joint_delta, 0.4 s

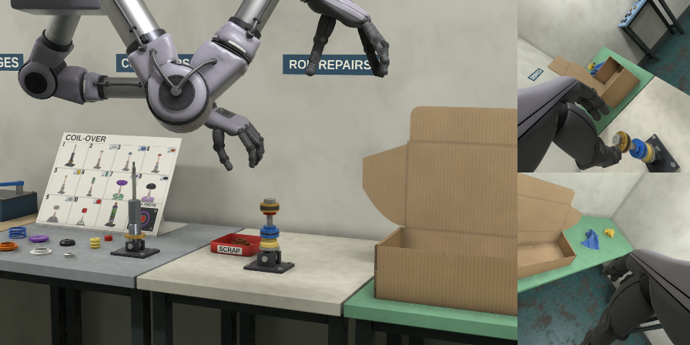R joints 23 16 126 -163 111 -170, 479 -199 1262, 0 0 -100, 100 0 0, 96, tips 15 -12 123, 26 105 124, 5 106 125, -16 106 122, -40 102 103. L joints -34 27 127 27 -40 -24, 346 313 1037, 30 9 -95, -81 56 -20, 50, tips 15 -14 125, 23 -79 125, 5 -79 125, -14 -80 122, -35 -80 110. Torso joints 768. Base. Camera 182 -1601 1286, 11 98 -14, 99 -11 0

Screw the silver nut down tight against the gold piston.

done
